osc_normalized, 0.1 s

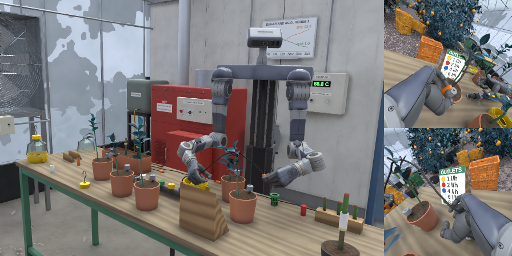R 514 -103 133, 0 84 -53, 100 0 0, 13, tips 17 27 107, 17 67 108, 6 43 74, -10 40 66, -21 39 60. L 506 137 184, -8 -89 -44, -100 9 0, 1, tips 17 -35 105, 18 -57 108, 6 -45 63, -10 -43 56, -22 -42 50. Base. Camera 1803 373 624, -90 -40 -18, -41 91 3

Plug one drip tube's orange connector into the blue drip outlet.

[-0.007, 0.030, 0.003, 0.000, 0.000, 0.000, 0.72, 0.000, 0.000, 0.000, 0.000, 0.000, 0.000, 0.000, 0.000, 0.000, 0.000, 0.000, 0.000, 0.000, 0.000, 0.000, 0.000, 0.000, 0.000, 0.000, 0.000, 0.000, 1.00, 0.000, 0.000, 0.000, 0.000, 0.000, 0.000, 0.000, 0.000, 0.000, 0.000, 0.000, 0.000, 0.000, 0.000, 0.000, 0.000, 0.000, 0.000]
